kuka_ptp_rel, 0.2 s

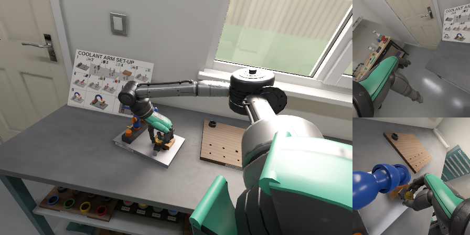R joints 119 68 -122 99 85 -111 164, 420 -441 81, -1 0 -100, -72 -70 0, 22, tips 15 26 125, 24 63 126, 6 63 126, -10 40 66, -22 39 59. L joints 122 -4 -50 55 51 -112 45, 555 -38 489, 0 0 -100, -100 0 0, 96, tips 15 12 123, 21 -106 124, 4 -106 125, -13 -107 122, -28 -104 102. Torso joints 198. Base. Head -53 26. Camera 136 -74 486, 45 -72 -53, -79 -60 15

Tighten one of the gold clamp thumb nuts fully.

R: PTP_REL {A1 0.10, A2 0.13, A3 -0.01, A4 0.27, A5 -0.29, A6 -0.02, A7 -0.36}
R: GRIP(4.7)
R: SET_thumb({thumb_x 2.9, thumb_y 28.2, thumb_z -10.3})
R: SET_index({index_x -0.8, index_y -14.9, index_z -5.2})
R: SET_middle({middle_x -1.0, middle_y -9.1, middle_z -6.3})
R: SET_ring({ring_x 0.1, ring_y 0.2, ring_z -1.2})
R: SET_little({little_x 0.8, little_y -0.1, little_z -2.0})
L: PTP_REL {A1 -0.01, A2 0.05, A3 0.02, A4 0.10, A5 0.01, A6 -0.04, A7 0.03}
